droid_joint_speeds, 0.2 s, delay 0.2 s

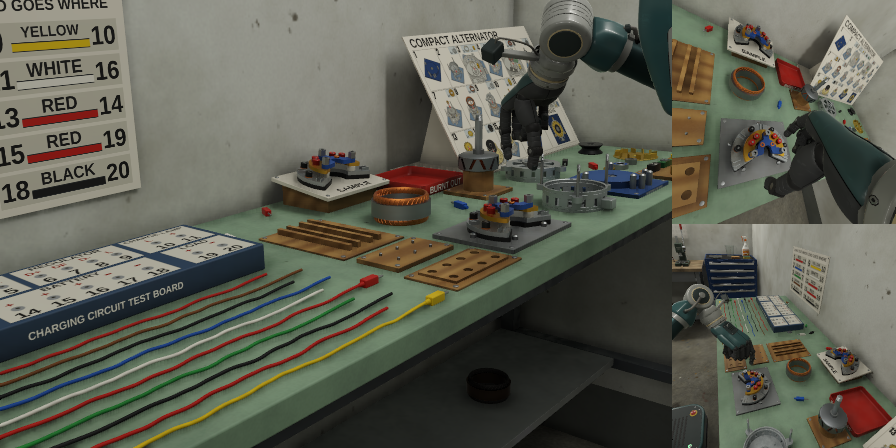R joints 13 50 -14 131 22 -104 65, 448 -282 128, 0 -1 -100, 83 -56 0, 48, tips 16 3 124, 15 89 125, 6 44 74, -10 40 66, -22 39 59. Torso joints 765. Base. Camera -178 815 368, 66 -71 -27, -74 -67 -4

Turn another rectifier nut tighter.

[-1.22, 0.41, 1.36, 0.12, 0.92, 0.85, -0.99, 0.48, 0.000, 0.000, 0.000, 0.000, 0.000, 0.000, 0.000, 0.000, 0.000, 0.000, 0.000, 0.000, 0.000, 0.000, 0.000, 0.000, 0.000, 0.000, 0.00]
